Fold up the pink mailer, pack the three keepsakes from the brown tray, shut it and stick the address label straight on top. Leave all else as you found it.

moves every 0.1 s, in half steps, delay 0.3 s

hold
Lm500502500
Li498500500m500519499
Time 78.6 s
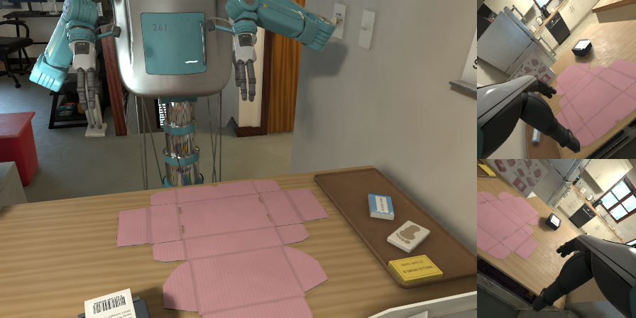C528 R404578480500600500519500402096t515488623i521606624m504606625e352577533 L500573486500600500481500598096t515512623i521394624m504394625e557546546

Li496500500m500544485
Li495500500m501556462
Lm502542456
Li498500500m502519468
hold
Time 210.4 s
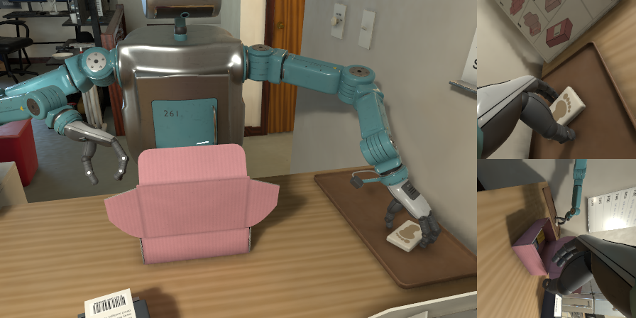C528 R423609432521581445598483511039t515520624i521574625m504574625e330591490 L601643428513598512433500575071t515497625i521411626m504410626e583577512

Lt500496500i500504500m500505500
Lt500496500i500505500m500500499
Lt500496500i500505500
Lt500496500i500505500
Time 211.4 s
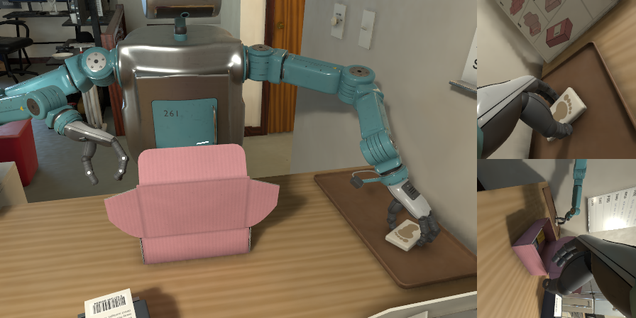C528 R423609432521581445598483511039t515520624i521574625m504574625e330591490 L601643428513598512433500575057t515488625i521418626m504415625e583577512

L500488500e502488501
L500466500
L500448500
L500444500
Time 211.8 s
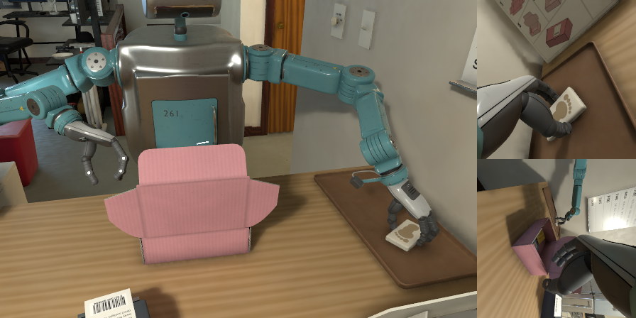C528 R423609432521581445598483511039t515520624i521574625m504574625e330591490 L601643428513598512433500575052t515486624i521419625m504418625e583577512

L500446500
L500446500
L500456500
L500478500
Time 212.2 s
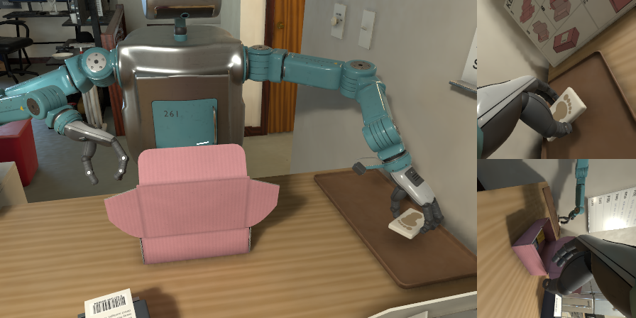C528 R423609432521581445598483511039t515520624i521574625m504574625e330591490 L601632428513598511433500575052t515487624i521420625m504419625e583573513

hold
hold
hold
L482468502500502500500
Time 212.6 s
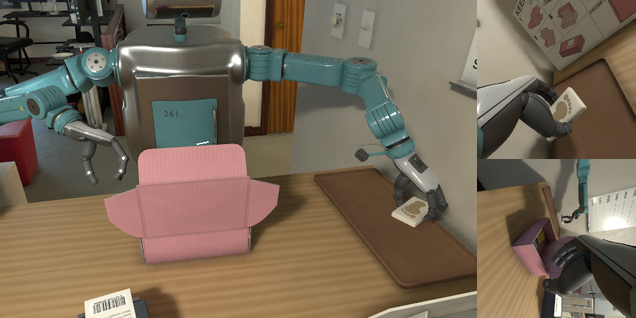C528 R423609432521581445598483511039t515520624i521574625m504574625e330591490 L601625428513598512433500575052t515487624i521420625m504419625e584571514

L459442507500506500500
L428450512500510500500e504480512
L404480519500514500500e503486510
L393492521502516501500
L388494522502516501500
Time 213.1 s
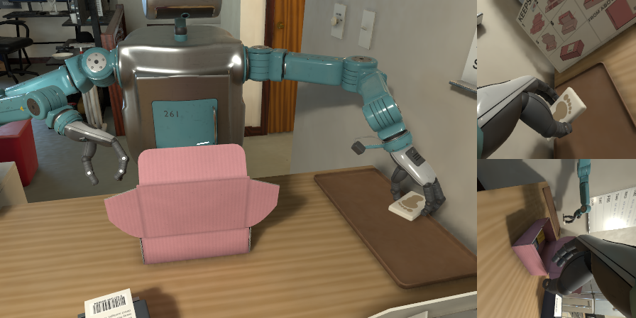C528 R423609432521581445598483511039t515520624i521574625m504574625e330591490 L597619428513599511435500576052t515487624i521420625m504419625e584569515

L387494519502516501500
L387494519502516501500
L388494522499516502500e487490472
L388494522499516502500
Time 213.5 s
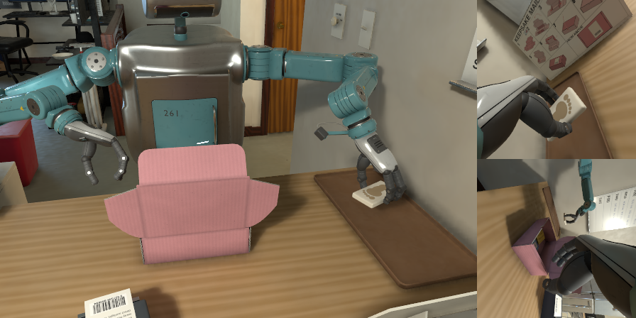C528 R423609432521581445598483511039t515520624i521574625m504574625e330591490 L576616433515598510444500583052t515487624i521420625m504419625e585567516

L388492522502516501500
L389492520502516501500
L388494517502516501500
L388494515502516501500e460488439
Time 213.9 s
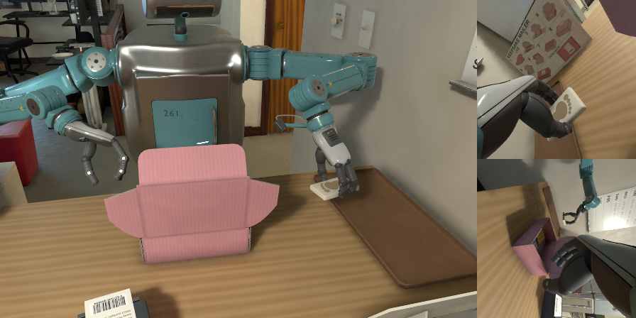C528 R423609432521581445598483511039t515520624i521574625m504574625e331591490 L552615437516599507454501589052t515487624i521420625m504419625e582566510

L390496510500514500500e450488433
L389498501500514500500e440492430
L389502490501512503500e428498428
L392504481501512503500e420500431
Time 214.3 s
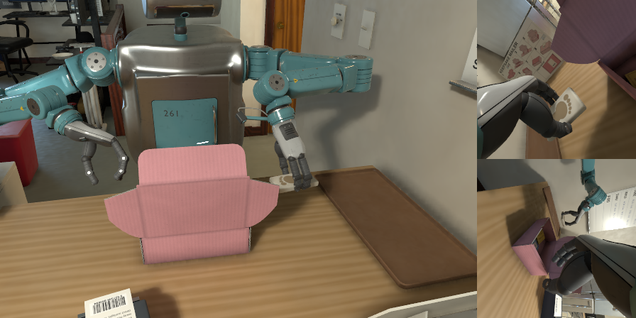C528 R423609432521581445598483511039t515520624i521574625m504574625e331591490 L528613441516598506465500594052t515487624i521420625m504419625e575565498

L392506474500512500500e415502436
L392506470500510500500e410500442
L392506470500510500500e409502451
L392506470499510502500e408506459
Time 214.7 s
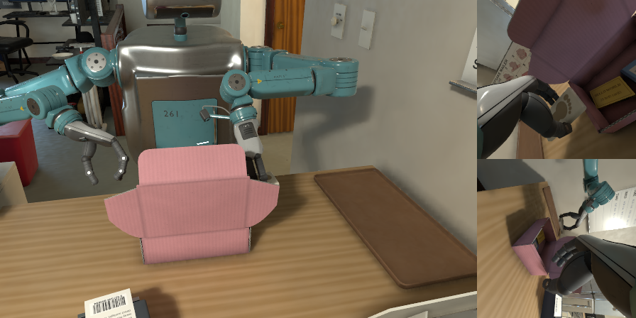C528 R423609432521581445598483511039t515520624i521574625m504574625e330591490 L505614439517598505473500596052t515487624i521420625m504419625e560564483

L394508471499510502500e408506467
L400512471497510501500e409506474
L421526476498508499500e429514483
L447544483500506500500e450526491
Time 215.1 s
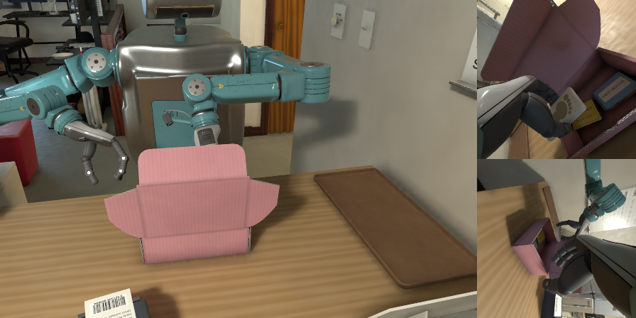C528 R423609432521581445598483511039t515520624i521574625m504574625e330591490 L481615433517598504481499598052t515487624i521420625m504419625e540564472

L473562492499504502500e476534496
L492574497e492540499
L502566501e497536501
L502550501
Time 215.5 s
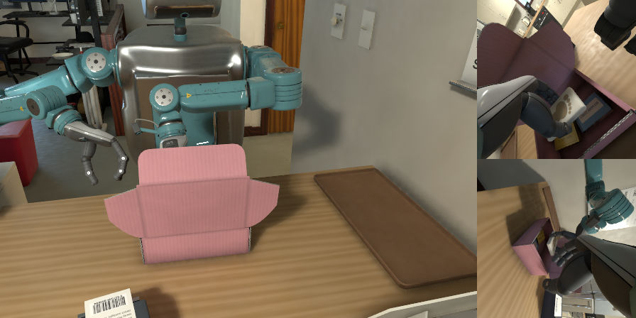C528 R423609432521581445598483511039t515520624i521574625m504574625e330591490 L464621428518598503486499599052t515487624i521420625m504419625e524567468

L500538500
L500528500
L500516500
hold
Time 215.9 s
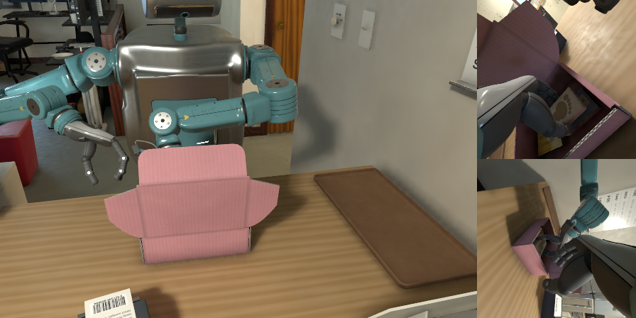C528 R423609432521581445598483511039t515520624i521574625m504574625e330590490 L463634428517598503487499599052t515487624i521420625m504419625e522575468

hold
hold
Lt500486498i500510499m500504499
Lt499500500i500501500m500501500
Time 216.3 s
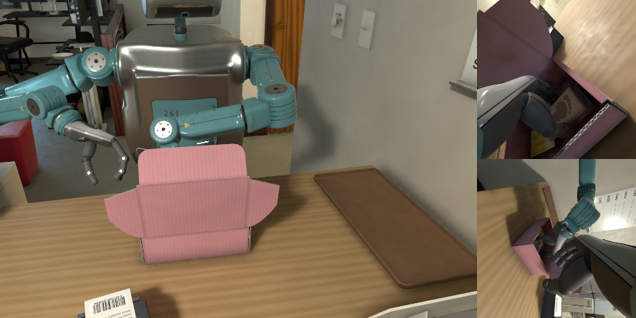C528 R423609432521581445598483511039t515520624i521574625m504574625e330591490 L463639427517599503487500599052t515487624i521420625m504419625e522577468

Lt500501500i500499500m500499500
Lt500501500i500498500m500498500
Lt501501500i500498500m500497500
Lt500502500i500497500m500497500
Lt500509500i500492500m500492500
Lt500512500i500489500m500489500
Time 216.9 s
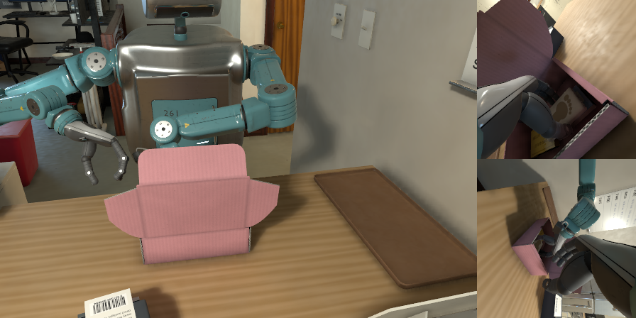C528 R423609432521581445598483511039t515520624i521574625m504574625e330591490 L463638427517599503487500599057t515489624i521418625m504417625e522577468

Lt500509500m500492500
hold
hold
hold
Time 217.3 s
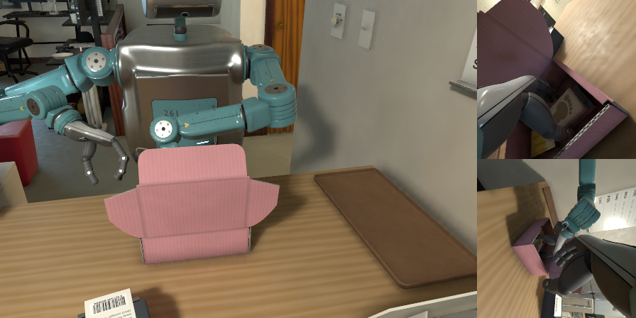C528 R423609432521581445598483511039t515520624i521574625m504574625e330591490 L463638427517599503487500599075t515499625i521409625m504408625e522577468

Lt500499500
L500498500
L504490501
L512478502500502500500
L530478504500508500500
L554490509500514500500
L572498513500518500500e582486519
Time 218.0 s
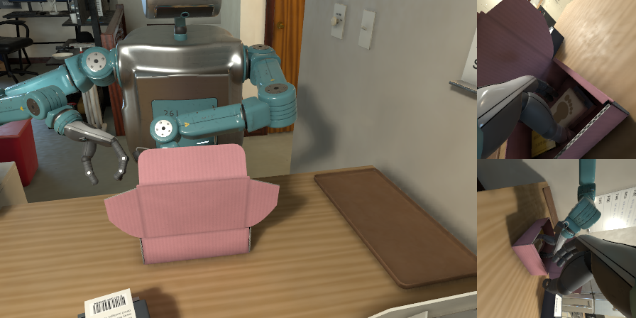C528 R423609432521581445598483511039t515520624i521574625m504574625e330591490 L463637428517599503487500599079t515500624i521406625m504406625e523577468

L578502513500520500500e589484525
L570506512500518500500
L556514509501514498500
L536524506501510498500
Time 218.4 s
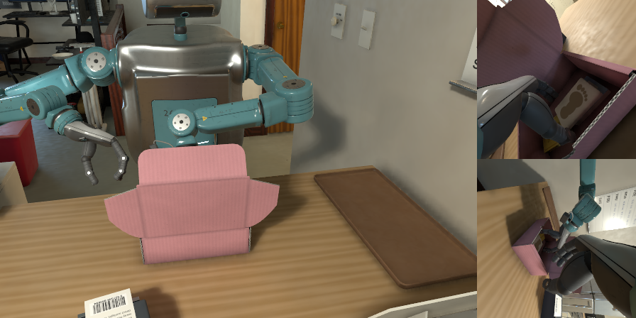C528 R423609432521581445598483511039t515520624i521574625m504574625e330591490 L474635429517599501496500600079t515500624i521406625m504406625e535574471

L516536503
L504534501
L500518500
hold
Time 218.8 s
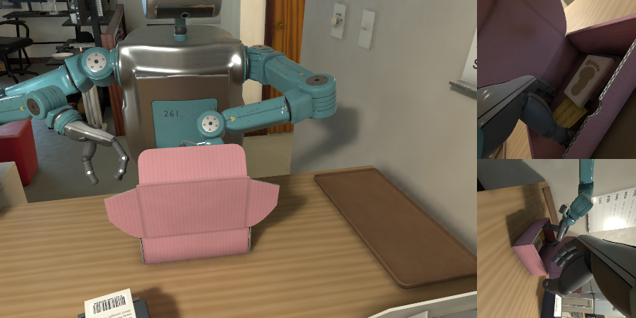C528 R423609433521581445598483511039t515520624i521574625m504574625e330591490 L486638431518598499507500600079t515500624i521406625m504406625e549574476

hold
Lt500497500i500503500m500503500
Lt500495500i500506500m500505500
Lm500505500
